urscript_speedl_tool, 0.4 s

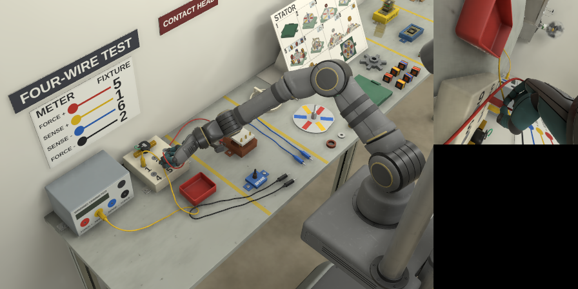R -162 1057 956, -84 45 30, -36 -5 -93, 0, tips 14 32 90, 16 46 92, 6 38 53. Base. Camera 1130, 0 72 69, 100 1 0

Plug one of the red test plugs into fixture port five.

speedl(in_tool([0.018, -0.004, 0.009, 0.00, 0.00, 0.00]), a=5)
rq_move(255)
set_thumb([0.000, 0.000, 0.000])
set_index([0.000, 0.000, 0.000])
set_middle([0.000, 0.000, 0.000])
set_base([0.000, 0.000, 0.000])
